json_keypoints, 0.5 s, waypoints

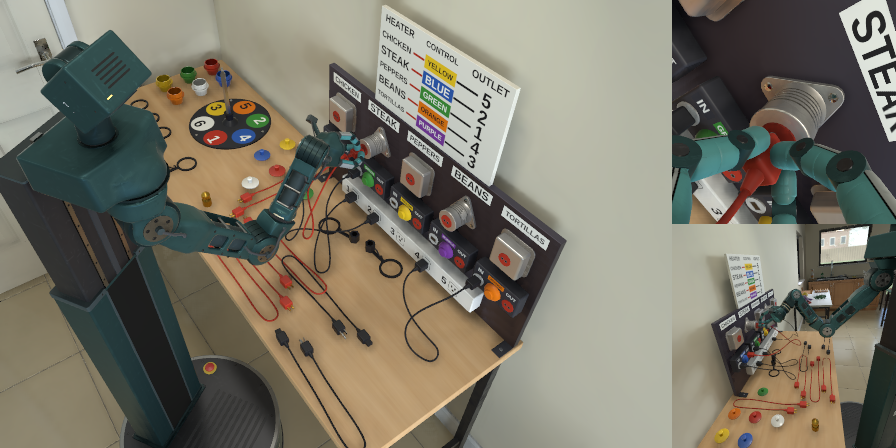R 312 557 325, 43 81 -41, 86 -22 46, 12, tips 0 -20 151, -2 -1 149, -18 11 151. Base. Camera 704 -571 1308, -25 63 -73, 92 38 1
{"arm": {"points": [260.3, 460.5, 373.3, 298.0, 560.9, 317.2, 325.8, 553.6, 332.2], "thumb": [0.0, -20.3, 151.1], "index": [-1.9, -1.1, 148.7], "middle": [-18.2, 10.5, 151.1]}, "base": [0.0, 0.0, 0.000]}

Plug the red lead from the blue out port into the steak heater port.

{"arm": {"points": [263.2, 464.1, 371.7, 306.4, 563.0, 318.2, 323.5, 558.5, 327.5], "thumb": [0.0, -11.2, 147.0], "index": [-8.9, -5.1, 143.6], "middle": [-6.2, 2.5, 145.1]}, "base": [0.1, 0.0, 0.000]}
